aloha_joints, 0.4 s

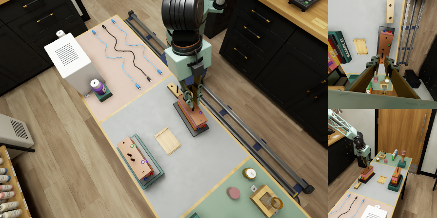R joints -5 21 113 20 31 -50, 758 121 196, 25 20 -95, -63 78 0, 17. Torso joints 46. Base. Camera 1054 95 815, -36 -12 -93, -19 98 -6
[-0.082, 0.373, 1.975, 0.350, 0.547, -0.878, 0.10, 0.046, 0.000, 0.000, 0.000]

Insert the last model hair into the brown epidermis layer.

[0.010, 0.316, 2.138, 0.487, 0.502, -1.194, 0.15, 0.046, 0.000, 0.000, 0.000]
